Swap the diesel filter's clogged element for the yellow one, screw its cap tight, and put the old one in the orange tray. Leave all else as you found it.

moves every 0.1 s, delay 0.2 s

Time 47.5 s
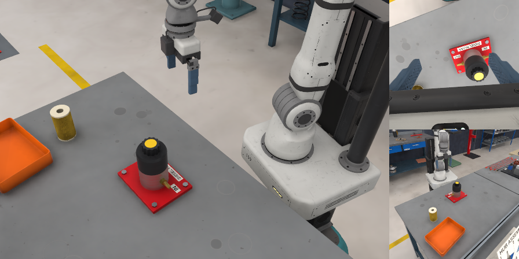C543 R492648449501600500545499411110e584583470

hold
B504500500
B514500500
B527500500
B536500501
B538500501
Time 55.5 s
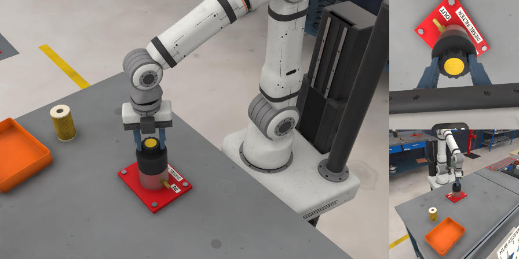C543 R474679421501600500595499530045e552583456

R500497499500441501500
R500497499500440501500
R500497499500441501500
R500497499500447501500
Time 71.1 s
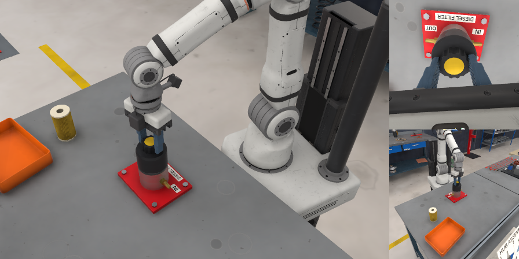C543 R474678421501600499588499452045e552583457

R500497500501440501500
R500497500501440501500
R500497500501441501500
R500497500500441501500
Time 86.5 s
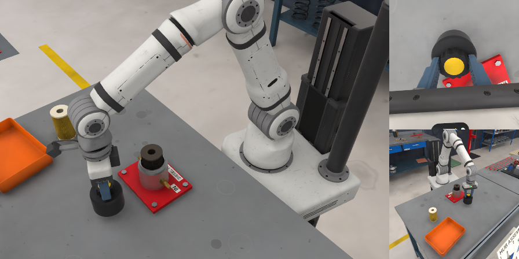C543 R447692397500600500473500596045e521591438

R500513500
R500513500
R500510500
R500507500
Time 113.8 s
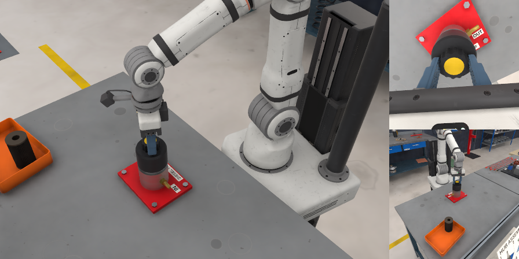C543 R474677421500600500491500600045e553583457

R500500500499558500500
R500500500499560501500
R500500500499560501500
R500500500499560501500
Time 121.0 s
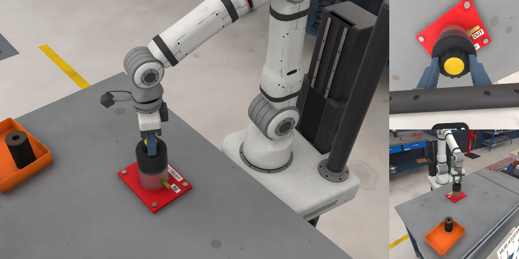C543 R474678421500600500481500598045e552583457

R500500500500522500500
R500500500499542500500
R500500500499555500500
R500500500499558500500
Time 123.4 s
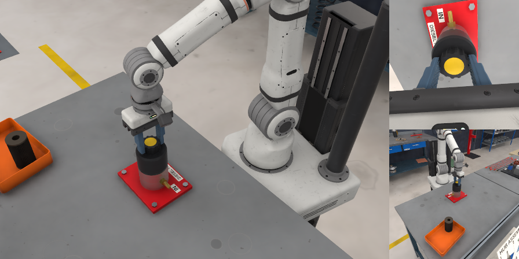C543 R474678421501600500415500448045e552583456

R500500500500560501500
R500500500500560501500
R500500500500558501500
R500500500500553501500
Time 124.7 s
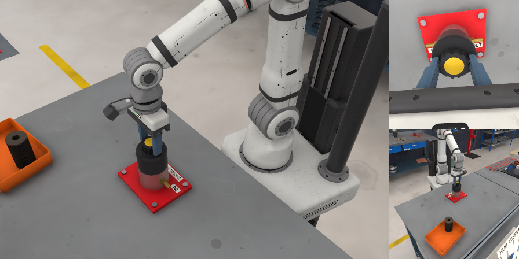C543 R474678421501600500438500578051e552583456

hold
R500500500500496500500
R500500500500478500500
R500500500500458500500
R500500500501446500500
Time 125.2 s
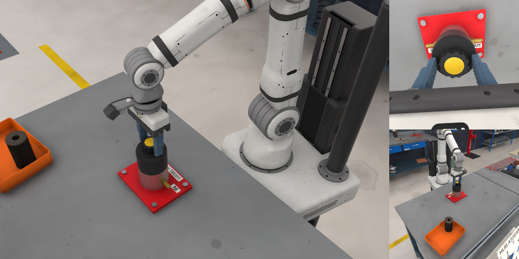C543 R474678421500600500434500575056e552583457

R500500500501442500500
R500500500501441500500
R500500501500440499500
R500500500500440499500
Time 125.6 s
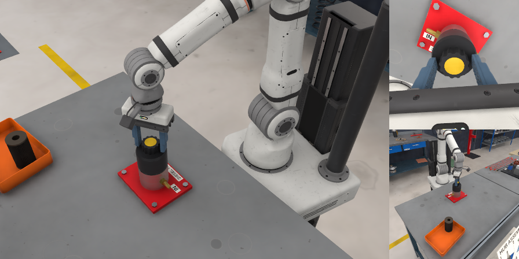C543 R474678420500600500402500520056e552583457

R500500500500441500500
R500500500500441500500
R500500500501441500500
R500500500501440500500
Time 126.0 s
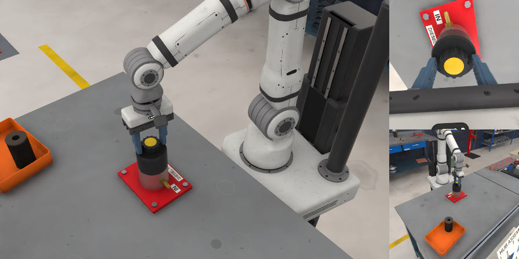C543 R473678421500600500419500441056e552583457

R500500500501440500500
R500499501500441500500
R500500500501441499500
R500500500501441500500
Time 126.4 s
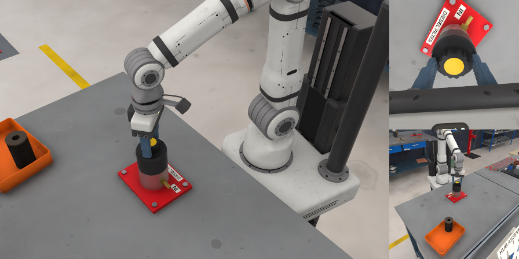C543 R474678421500600500501500400056e552583457

R500500500501440500500
R500499500500440500500
R500500500501441499500
R500500500501441500500
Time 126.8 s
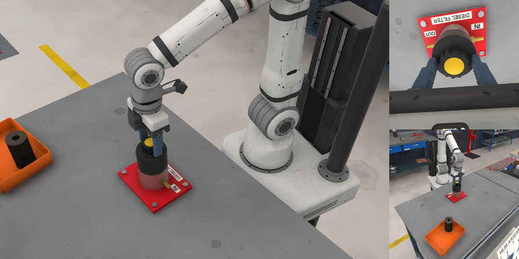C543 R474678421500600500567500426056e552583457

R500500500500441500500
R500500500500440500500
R500500500501440500500
R500500500501441500500
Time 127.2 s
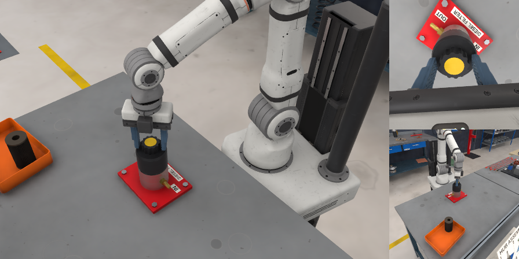C543 R474678421500600500599500510056e552583457

R501499500501441500500
R500500500500441500500
R500500500500441500500
R500500500501442500500
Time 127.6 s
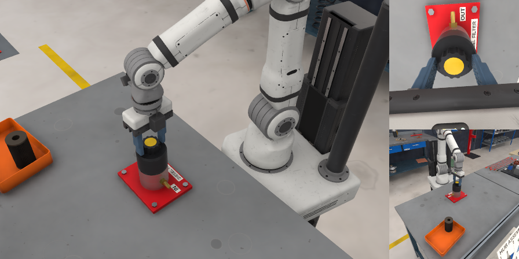C543 R474678421500600500567500574056e552583457

R500499500501447500500
R500500500500466500500
R500500500500486499500
R500500500
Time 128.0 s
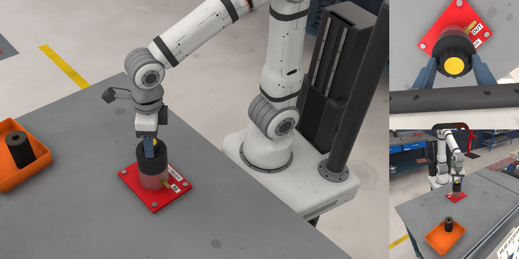C543 R474678421500600500494500600056e552583457

R500500500500500500479
hold
hold
hold
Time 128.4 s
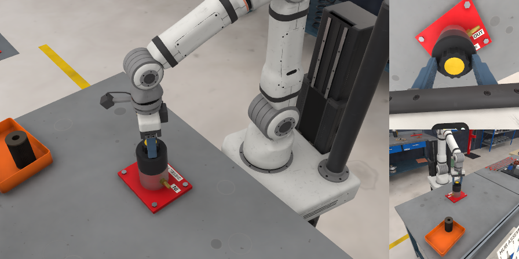C543 R474678421500600500481500598056e552583456

hold
hold
R500500500500504500500
R500500500500522500500
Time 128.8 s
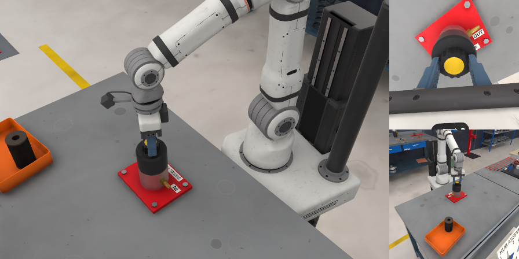C543 R474678421500600500481500598045e552583457

R500500500500542500500
R500500500500554500500
R500500500499558500500
R500500500499559501500
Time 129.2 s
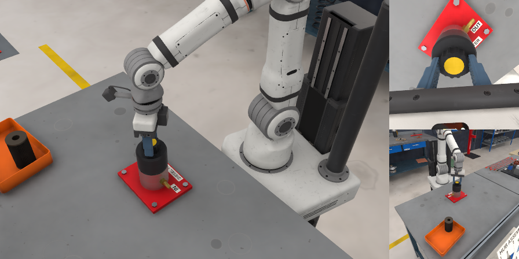C543 R474678421500600500520500598045e552583457

R500500500499560501500
R500500500499560501500
R500500501499559501500
R500500501499559501500
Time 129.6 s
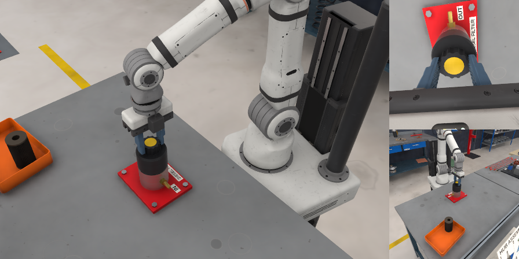C543 R474678420501600501586499551045e552583456

R500500501499560501500
R500500501500560501500
R500500501500559501500
R500500501500559501500
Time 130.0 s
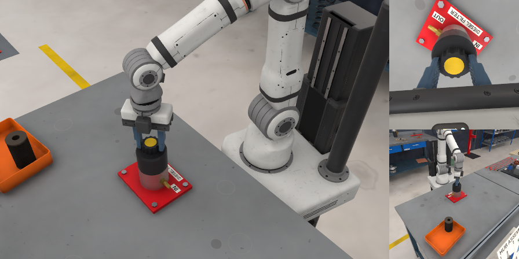C543 R474679420501600500592499461045e552583456

R500500501500560501500
R500500501500560502500
R500500500500560501500
R500500500500559501500
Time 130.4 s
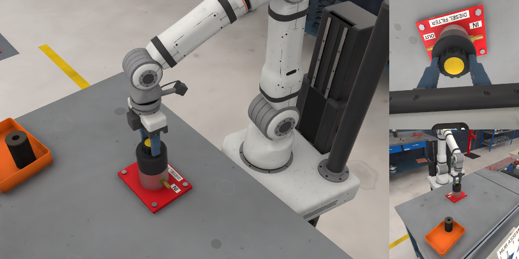C543 R473679421501600500533499406045e552583456

R501500500500559501500
R501500500500559500500
R501500500500560500500
R501500500500560500500
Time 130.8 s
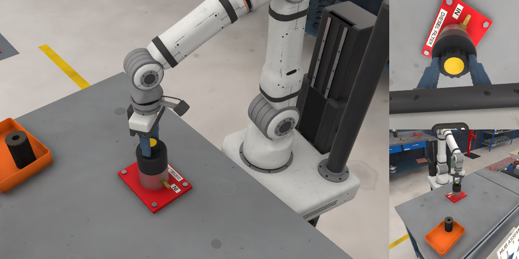C543 R473679421500600500462500408045e552583456

R500500500499560500500
R500500500499559501500
R500500500499559501500
R500500500499560501500
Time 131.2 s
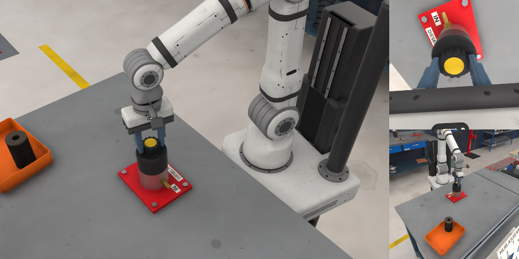C543 R474679421501600500406501467045e552583456

R500500500499560501500
R500500500499558501500
R500500500500553501500
R500500500500534501500
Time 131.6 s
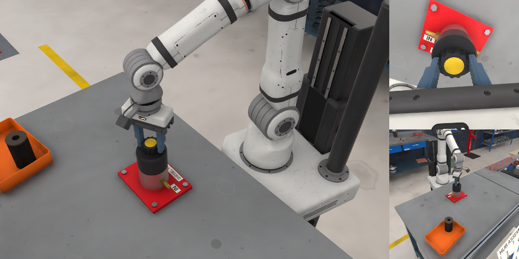C543 R474679421501600500412501548045e552583456

R500500500500514501500
hold
hold
R500500500500500501511
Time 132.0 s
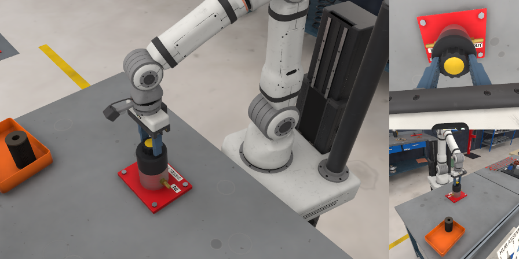C543 R474679421501600500438501578045e552583456

hold
hold
hold
R499499500500496500500
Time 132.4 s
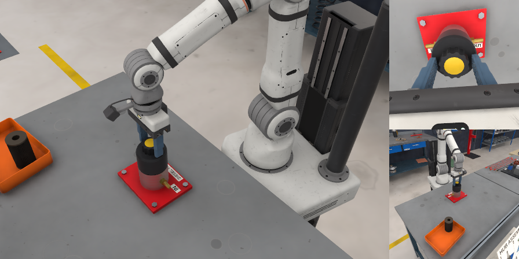C543 R474679421501600500438500578056e552583456

R500499500500477500500
R500500500500456500500
R500500500501444500500
R500500500501441500500
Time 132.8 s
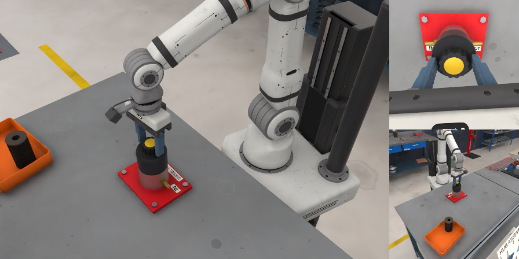C543 R474679421500600500417500556056e552583456

R500500500500441500500
R500500500500441500500
R500500500500441500500
R500500500501440500500
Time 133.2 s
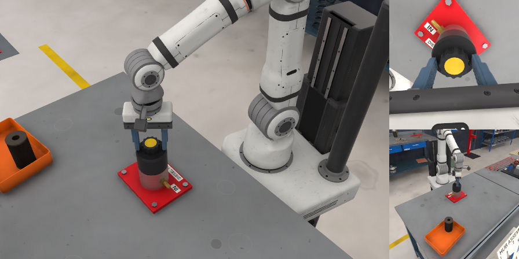C543 R474679421500600500401500487056e552583456

R500500500501440500500
R500499500501440500500
R500500500501441499500
R500500500501441499500
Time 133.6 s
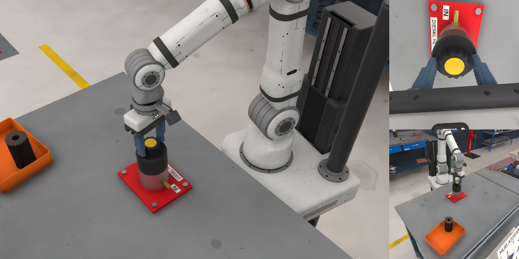C543 R474679421500600500443500418056e552583457

R500500500500441499500
R500499500500440500500
R500500500500440500500
R500500500501441500500
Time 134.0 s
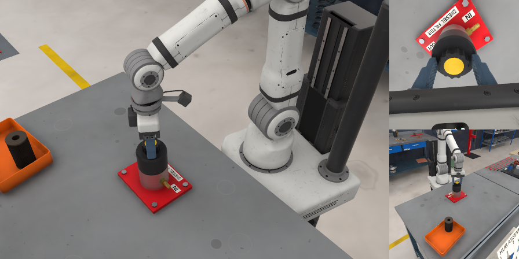C543 R474679421500600500523500403056e552583456

R500500500501441500500
R500500500501441500500
R500500500500440500500
R500500500500440500500
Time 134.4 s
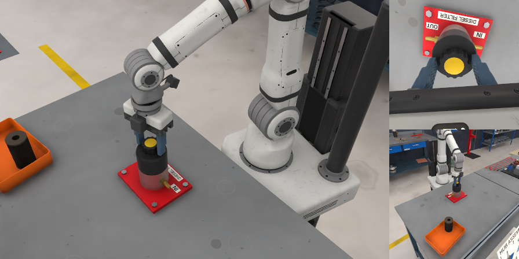C543 R474679421500600500592500461056e552583456

R500499500501441500500
R500500500501441500500
R500500500501441500500
R500500501500445500500
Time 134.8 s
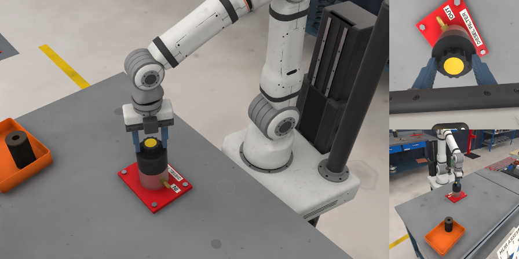C543 R474679420500600500591500542056e552583456

R500499500500465500500
R500500500500486500500
hold
R500500500500500500479
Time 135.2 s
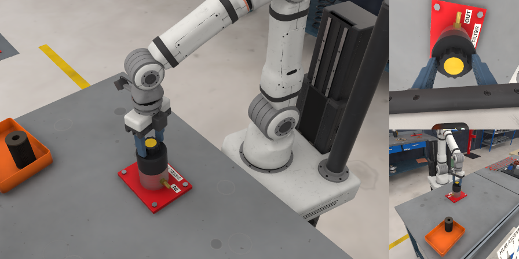C543 R474679421500600500558500581056e552583457

hold
R500500500
hold
hold
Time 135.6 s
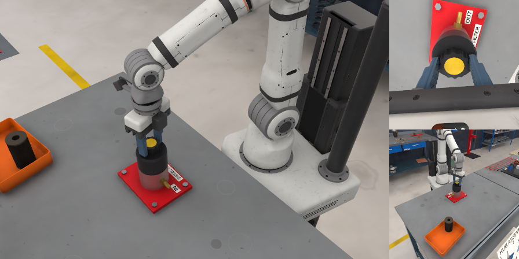C543 R473679421500600500557500582045e552583456

hold
R500500500500504500500
R500500500500523500500
R500500500500544500500
R500500500500557500500
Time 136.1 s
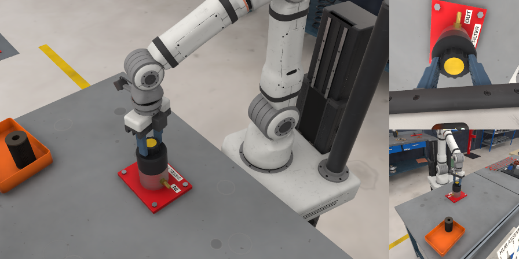C543 R474679421500600500561500579045e552583456

R500500500499559500500
R500500500499559500500
R500500500499559501500
R500500500499560501500
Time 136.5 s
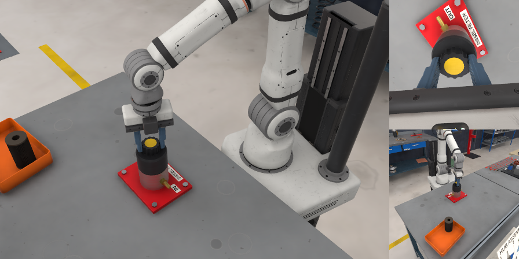C543 R474679421500600500599500514045e552583456

R500500500499560501500
R500500500499560501500
R500500500500559501500
R500500500500559501500
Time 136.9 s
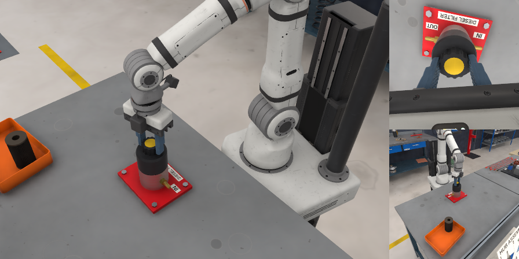C543 R474679421501600500569500428045e552583456

R500500500500559501500
R500500500500560501500
R500500500499560501500
R500500500499560501500
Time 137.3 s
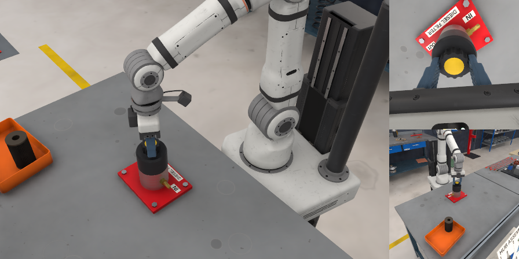C543 R474679421500600500493500400045e552583456

R500500500499559501500
R500500500499559501500
R500500500499559501500
R500500500499560501500
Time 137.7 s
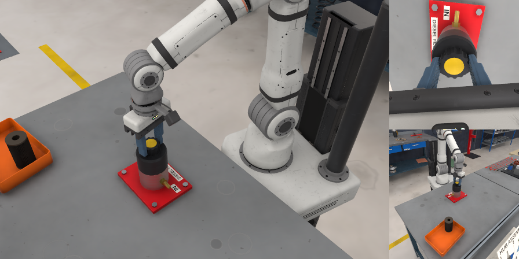C543 R474679421501600501421501438045e551583456

R500500500499558501500
R500500500499550501500
R500500500500541502500
R500500500500532502500
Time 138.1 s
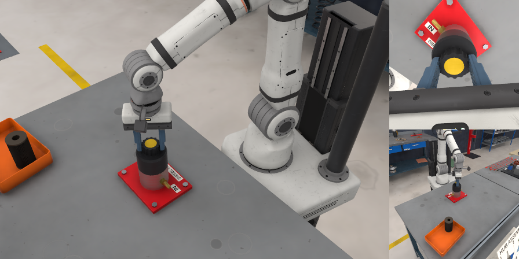C543 R474679421501600500400501505045e551583456

R500500500500526501500
R500500500500520501500
R500500500500516501500
R500500500500512501500
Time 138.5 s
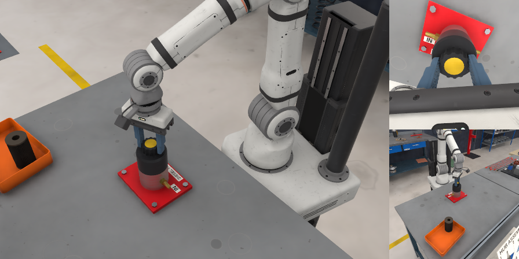C543 R474679421501600500411501545045e551583456

R500500500500510501500
hold
hold
hold
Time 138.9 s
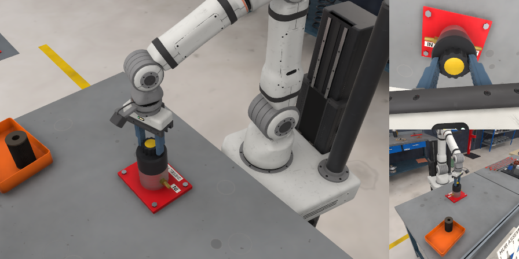C543 R474680421500600500418500557046e552583456

R500500501500503500513
hold
hold
R500499500
hold
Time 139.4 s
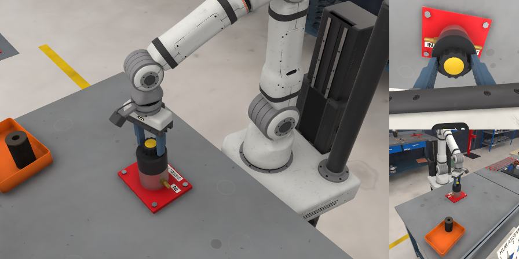C543 R474680421500600500419500558057e552583456

hold
R500494500500500500522
R500483500
R503470501
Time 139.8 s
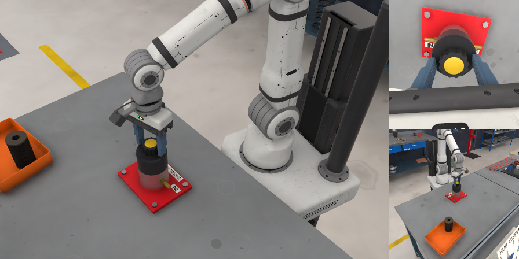C543 R474679421500600500419500559062e552583456

R506462503
R513459506
R521462510
R525469512
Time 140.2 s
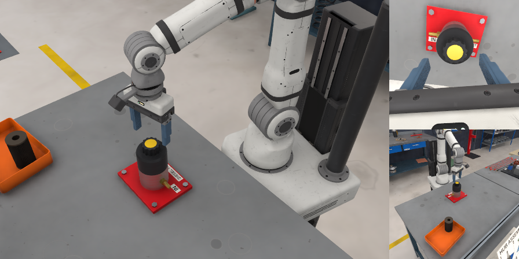C543 R475667421500600500419500559080e556583458

R523478511
R515487507
hold
hold
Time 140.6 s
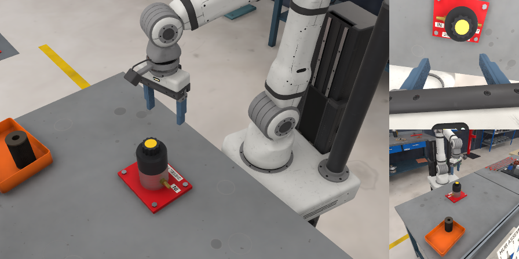C543 R484655426500600500419500559080e568583464

hold
hold
hold
hold
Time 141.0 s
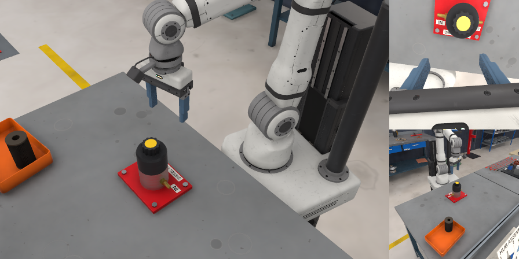C543 R485654426500600500419500559080e570584465

hold
hold
hold
hold
